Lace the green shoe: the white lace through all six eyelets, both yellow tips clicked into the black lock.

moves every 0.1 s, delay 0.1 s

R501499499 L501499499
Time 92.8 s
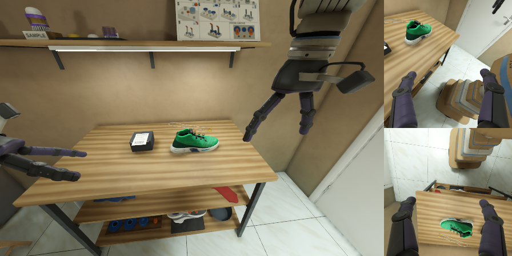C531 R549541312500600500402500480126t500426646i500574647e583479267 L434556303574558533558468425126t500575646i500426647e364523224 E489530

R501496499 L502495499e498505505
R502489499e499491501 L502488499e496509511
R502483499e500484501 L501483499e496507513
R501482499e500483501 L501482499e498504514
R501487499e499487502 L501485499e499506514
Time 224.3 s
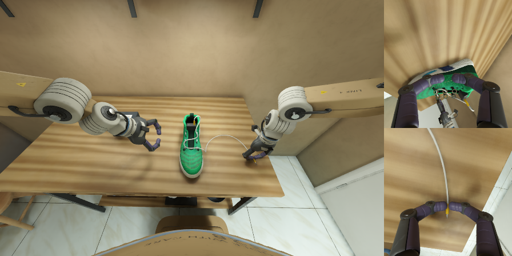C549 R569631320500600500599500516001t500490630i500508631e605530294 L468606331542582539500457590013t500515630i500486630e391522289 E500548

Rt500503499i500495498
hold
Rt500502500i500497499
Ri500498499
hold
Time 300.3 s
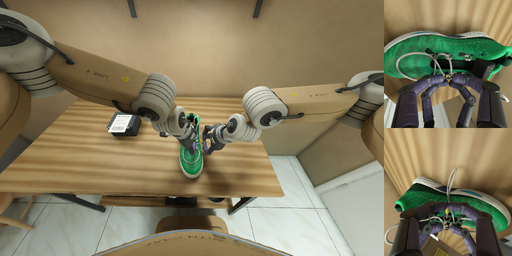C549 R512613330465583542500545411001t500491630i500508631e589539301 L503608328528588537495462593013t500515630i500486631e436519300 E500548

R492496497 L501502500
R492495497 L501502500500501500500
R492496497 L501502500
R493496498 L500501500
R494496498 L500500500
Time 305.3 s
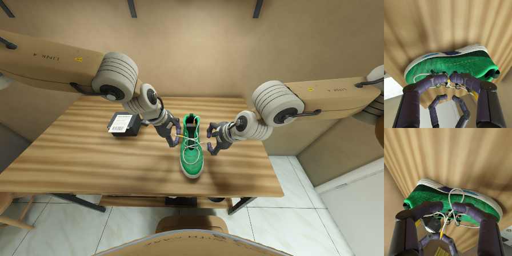C549 R518608328464583542500545411015t500484630i500515630e593535300 L487603330533592521511474596002t500511630i500492630e417516298 E500548

R521494502499499503500 L480501507498508492500
R522495502499499503500 L480502507498508492500
R521496501499499503500 L480503507499507493500
R516496501499499502500 L481502507498506494500
R510497500499499501500 L481502506497505494500
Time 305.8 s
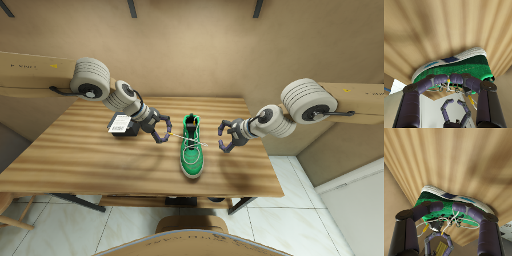C549 R529606330459582540499543410015t500484630i500515630e609537293 L476605334547587512521475595002t500511630i500492630e402522295 E500548

R505498500499500501500 L481503505497503495500
L482503504497503496500
L483503504497503496500
L483503505496502496500
L482503504496502497500
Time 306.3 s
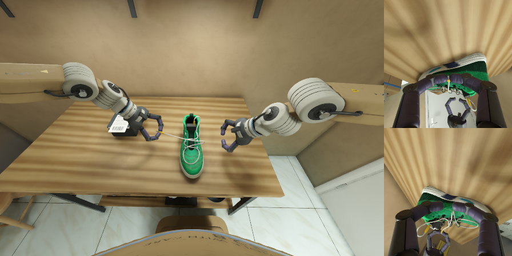C549 R531606330458582539499542409015t500484630i500515630e612537291 L467607337556583503525479594002t500511630i500492630e395527293 E500548

L483503504497502497500
L486505503497503498500
L490507503497503499500
L498513501498503503500
L507518498500503507500
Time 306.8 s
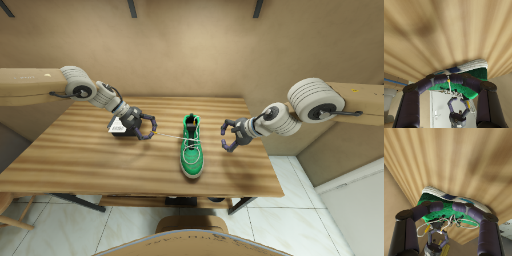C549 R531606330458582539499542409015t500484630i500515630e612537291 L459611339559581495529484594002t500511630i500492630e394530293 E500548

L512520497501503509500
L514521496501503509500
L515522496501503510500
L514521497501503509500t500497499
L510519497501502507500i500505497
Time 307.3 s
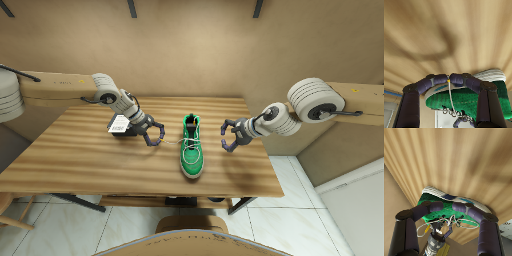C549 R531606330458582539499542409015t500484630i500515630e612537291 L466623338544589492538489592002t500511630i500492630e406532299 E500548

L506517497501502505500i500504498
R499498499 L502510498
L501506498
L500502499
hold
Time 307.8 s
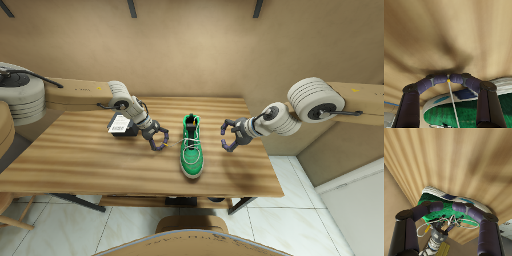C549 R531606330458582539499542409015t500484630i500515630e612537291 L468631337539592492540491591002t500511630i500492630e413536301 E500548

hold
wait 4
Rt500499501i500502501
Rt500489510i500511510
Rt500472517i500531518
Rt500456516i500549516
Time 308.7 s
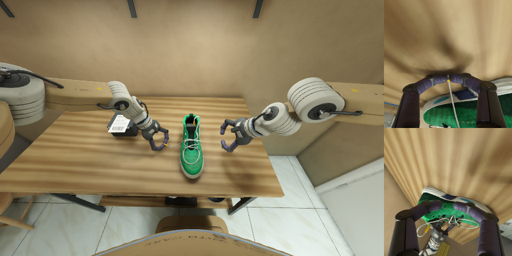C549 R531606330458582539499542409026t500478636i500521636e612537291 L468631338539592492540491591002t500511630i500492630e413536301 E500548

Rt500458507i500547506
Rt500469500
Rt500483497i500514497
hold
hold
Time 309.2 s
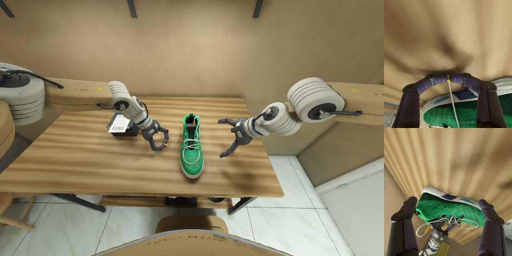C549 R531606330458582539499542409126t500427647i500573647e612537291 L468631338539592492540491591002t500511630i500492630e413536301 E500548

hold
Lt500498499i500503499
Lt500499500i500501500
Lt500502500i500498500
Lt500504500i500496500
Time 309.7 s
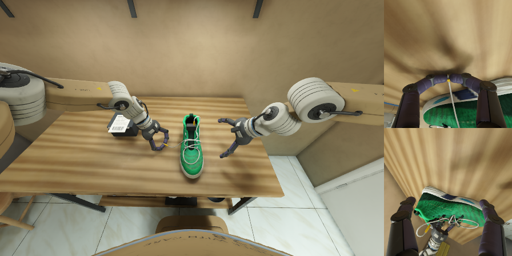C549 R531606330458582539499542409126t500425646i500574646e612537291 L468631338539592492540491591003t500511631i500491631e413536301 E500548

Lt500506500i500494499
Lt500505500i500494500
Lt500502500i500496500
hold
hold
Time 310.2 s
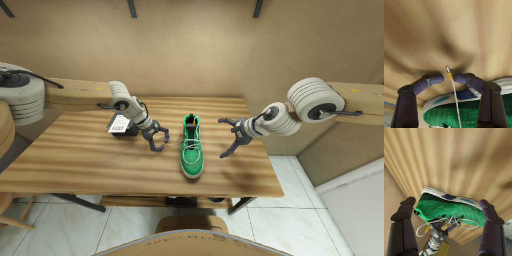C549 R531606330458582539499542409126t500425646i500574646e612537291 L468631338539592492540491591016t500517631i500484631e413536301 E500548

L500497499
L500495499
L500492498500499500500
L500489498499496501500
L500486499496490502500
L501486499493481504500e505491501
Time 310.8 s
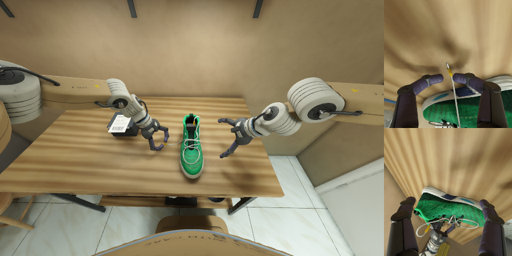C549 R531606330458582539499542409126t500425646i500574646e612537291 L468628337538592493538491592016t500517631i500484631e412534301 E500548

L502489498490472506500
L503492497488465507500
L503493497487460508500
L503493498487458508500
L503494498488457508500
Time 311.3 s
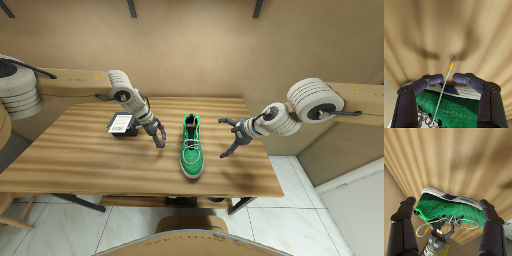C549 R531606330458582539499542409126t500425646i500574646e612537291 L469623337531595495483511598016t500516631i500484631e414532301 E500548

L503494497489458508500
L503495497490457508500
L503496497491456507500
L503498498492456507500
L502500498492456507500
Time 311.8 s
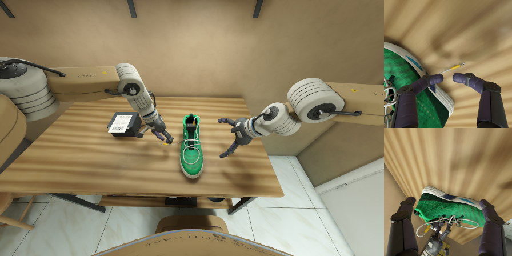C549 R531606330458582539499542409126t500425646i500574646e612537291 L471621337521598497416520551016t500516631i500484631e419535302 E500548

L502502498493456507500e517503501
L502503498495456507500e517499501
L501503498496455507500e517498502
L501503498497455506500e515500500
L501504498498455506500e516501499
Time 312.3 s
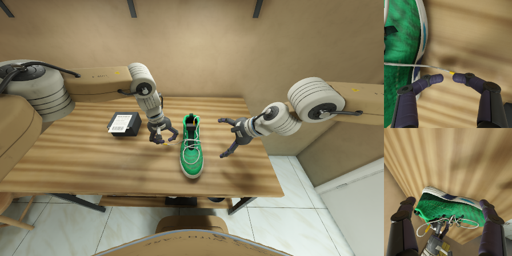C549 R531606330458582539499542409126t500425646i500574646e612537291 L472622336510599498405509469016t500516631i500484631e426536303 E500548

L501503498499463505500e515499499
L501501498499480502500
L500499498500494500500
hold
hold
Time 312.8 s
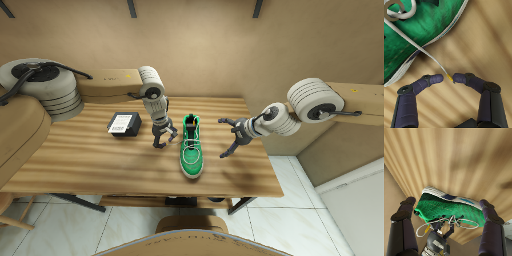C549 R531606330458582539499542409126t500425646i500574646e612537291 L472624336504600500434502425016t500516631i500484631e431535303 E500548

L500501499500487502500e509501500
L500502499500475503500e512500501
L500501498500477503500
L500501498500484502500
hold
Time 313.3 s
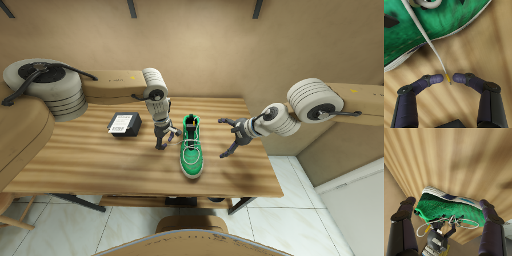C549 R531606330458582539499542409126t500425646i500574646e612538291 L472625336500600500456500410016t500516631i500484631e434536303 E500548

L499499498500498500500
hold
hold
hold
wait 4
Rt500512500i500488500 L497500500500496500500
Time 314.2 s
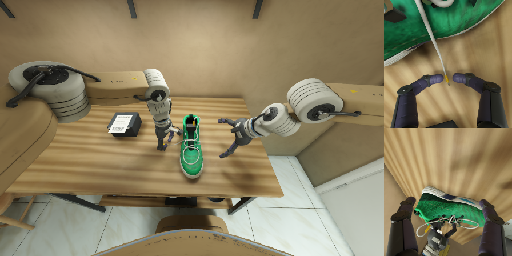C549 R531606330458582539499542409126t500425646i500574646e612538291 L472626336500600500462500408016t500516631i500484631e434537303 E500548

Rt500513500 L495502502500491500500
Rt500512500i500489500 L494505504500487500500
Rt500508500i500489500 L494508505501485500500
Rt500506500i500489500 L496509503501490500500
Rt500505500i500489500 L498508500500496500500
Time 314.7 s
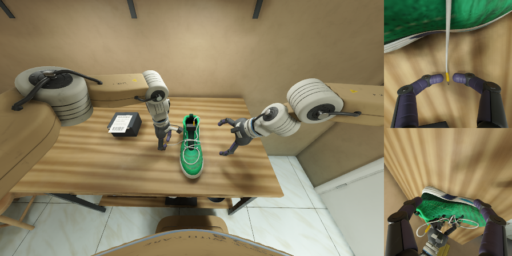C549 R531606330458582539499542409104t500440646i500560647e612538291 L470628338500600500479500402016t500516631i500484631e434539303 E500548

Rt500505500i500489500 L499506499
Rt500506500i500489500 L499504498
Rt500508500i500489500 L499501498
Rt500508500i500489500
Rt500508500i500488500
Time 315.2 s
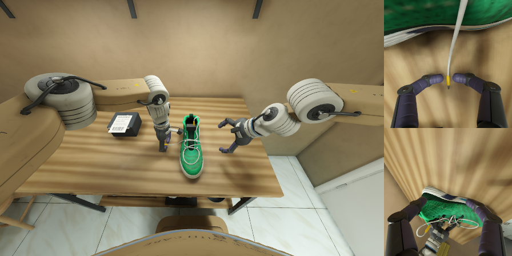C549 R531606330458582539499542409077t500449646i500543647e612538291 L470632339500600500482500402016t500516631i500484631e435542303 E500548

Rt500508500i500488500
Rt500508500i500488500
Rt500510500i500487500 Lt500493500i500505500
Rt500512500i500487500
Rt500512500i500488500 Li500505500
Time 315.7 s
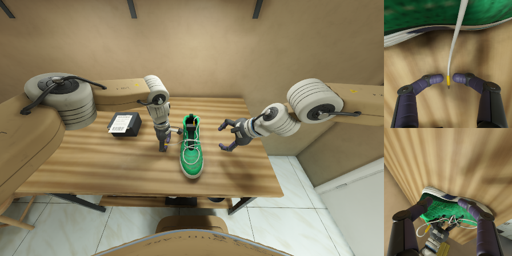C549 R531606330458582539499542409047t500462646i500526647e612538291 L470632339500600500482500402014t500515631i500485631e435542303 E500548

Rt500513500i500494500 Lt500496499i500505500
Rt500513500i500496500 Lt500497500i500505500
Rt500504499i500497499 Lt500499500i500502500
Rt500503498i500492497 Lt500500499i500503498
Rt500505500i500499500 Lt500499497i500504496
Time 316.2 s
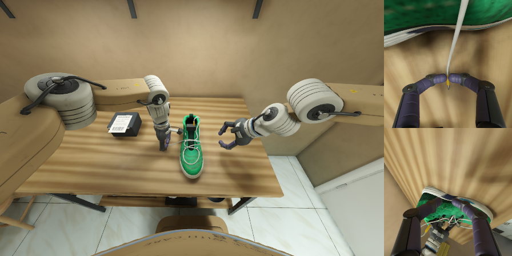C549 R531606330458582539499542409018t500480646i500515647e612538291 L470632339500600500482500402001t500509631i500491631e435542303 E500548

Rt500505500i500496499 Li500504497
Rt500507498i500493497 Lt500496498i500505498
Rt500501500i500502500
Rt500500501 Li500506498
Li500506497
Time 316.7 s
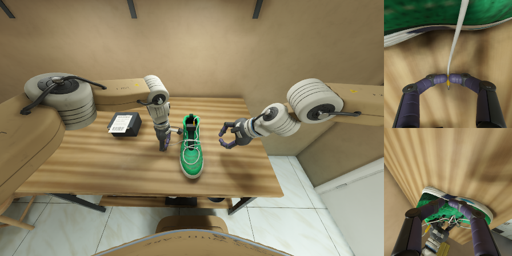C549 R531606330458582539499542409005t500486644i500508644e612538291 L470632339500600500482500402001t500509630i500491631e435542303 E500548

hold
Ri500502501 L499497498
L499495498
L499491499501504499500
L499487499503510498500
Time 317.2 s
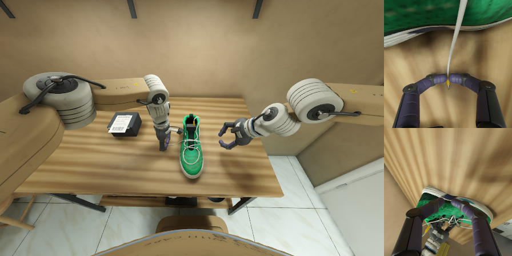C549 R531606330458582539499542409013t500485646i500514646e612538291 L470631338500600500482500402001t500509630i500491631e435541303 E500548

L500483498505519498500
L500480497506528498500e484482500
R497498499 L500479498508536498500e480479499
R495497499501500500500 L500481498510541498500e478482497
R490495499502501499500 L501484498511543499500e481484496
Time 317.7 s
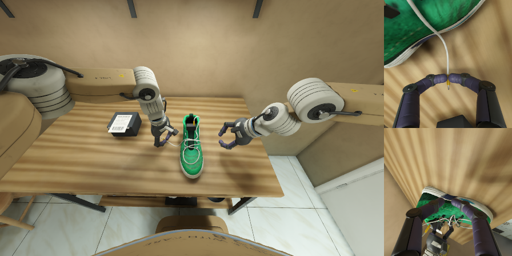C549 R530606330458582538499542409013t500485646i500514647e611537291 L471622338505599510443511419001t500509630i500491631e426532303 E500548

R486495499503501499500 L503487498513543501500e485487496
R481493500503501499500 L503490499514543503500e486489496
R479492499503502498500 L504491499515543503500e487491496
R478492499504502498500 L503493498516543505500e488492496
R477492499504502498500 L503492498517542506500e490493496
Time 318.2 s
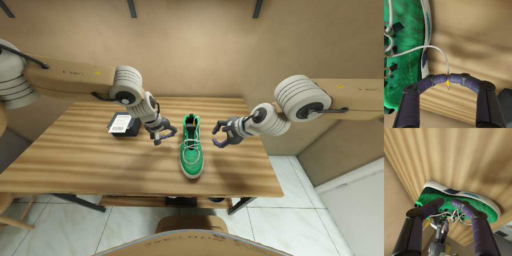C549 R523604330460581543498546411013t500485646i500514647e603535296 L473616339516595525402519490001t500509630i500492631e417525301 E500548

R478493500503502498500 L505492499518541508500e492492496
R479492500504501499500 L504493499519540509500
R478492499504501499500 L504493499521540511500
R478492499504502498500 L504493498521539512500
R478492499504502498500 L505493498522538513500
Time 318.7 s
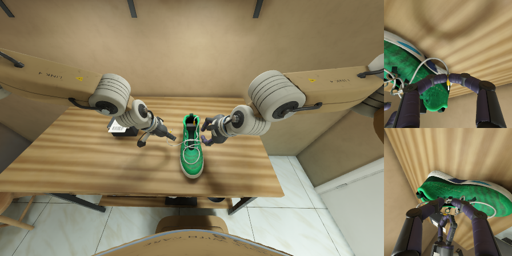C549 R511600331464579550497552415013t500485646i500514647e587531301 L475612339527587541425493565001t500509630i500492631e412520298 E500548

R478492499504502499500 L505493499523537514500e491502498
R480494499503502499500 L505493499523534515500e492506499
R483495500503501498500 L506494498521529514500e492509500
R490497499 L504496498512517508500e494508500
L502498499
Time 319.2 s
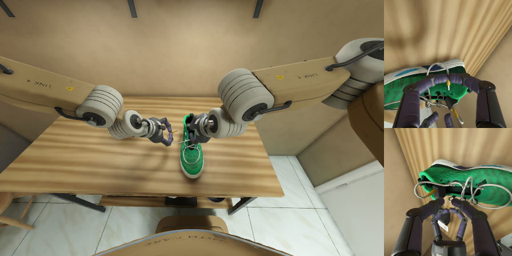C549 R500597331468577555496557418013t500485646i500514647e571527303 L479609339537576553485448584001t500509630i500492631e408522297 E500548

L502499499501501500500
hold
R501498499
hold
hold
hold
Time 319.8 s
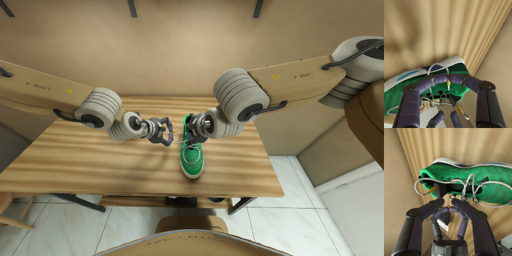C549 R499596331468577556496558419013t500485646i500514647e570527303 L479608339538575554490445583001t500509630i500492631e407522297 E500548

R502499498 L502499499
hold
R501499499
hold
hold
R497501499501500500500 L505498498504505504500
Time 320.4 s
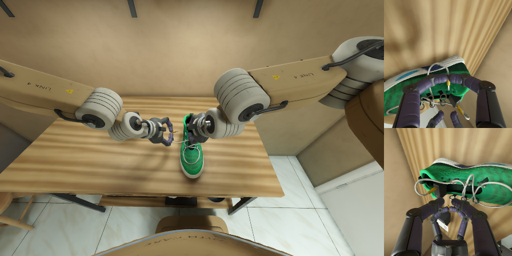C549 R499597331468577556496558419013t500485646i500514647e571527303 L479609339538575554490445583001t500509630i500492631e407522297 E500548

R494505499 L510498497508510506500
R496508499501501500500 L511499496506508504500
R499509499 L511500496
R500507498 L508500497
R501504498 L505499498
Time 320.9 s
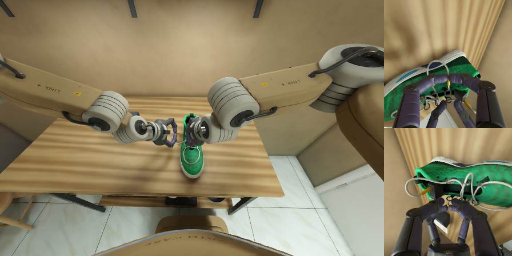C549 R497601332469576557496559419013t500485646i500514647e568529303 L484609338539573556502439579001t500509630i500492631e411523299 E500548

L503499498
hold
R500499499
hold
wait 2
L502498498500500501500
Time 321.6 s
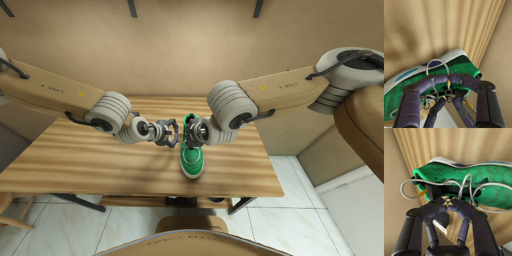C549 R497602332469576557496559419013t500485646i500514647e568531303 L485609338539573556502439579001t500509630i500492631e412523299 E500548

L504498498500499503500
R501499499 L506498498501498504500
R501500499 L507497498501498503500
R500501500 L508497497500498502500
R499501501 L508497497
